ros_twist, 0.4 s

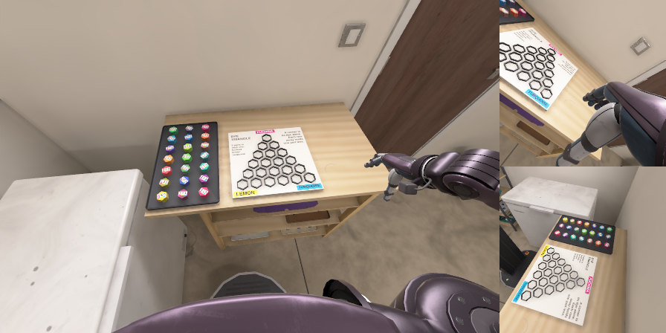R 348 -362 1112, 0 0 -100, 100 0 0, 81, tips 13 -10 103, 18 89 104, 3 90 105, -11 90 102, -24 88 86. Base. Camera 122 -9 1535, 57 -4 -82, -8 -100 0

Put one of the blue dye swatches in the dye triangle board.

twist: {linear: {x: -0.004, y: -0.001, z: 0.000}, angular: {x: 0.00, y: 0.00, z: 0.00}}
gripper: {position: 0.081}
thumb: {thumb_x: 0.000, thumb_y: 0.000, thumb_z: 0.000}
index: {index_x: 0.000, index_y: 0.000, index_z: 0.000}
middle: {middle_x: 0.000, middle_y: 0.000, middle_z: 0.000}
ring: {ring_x: 0.000, ring_y: 0.000, ring_z: 0.000}
little: {little_x: 0.000, little_y: 0.000, little_z: 0.000}
cmd_vel: {linear: {x: 0.006, y: 0.001}, angular: {z: 0.035}}
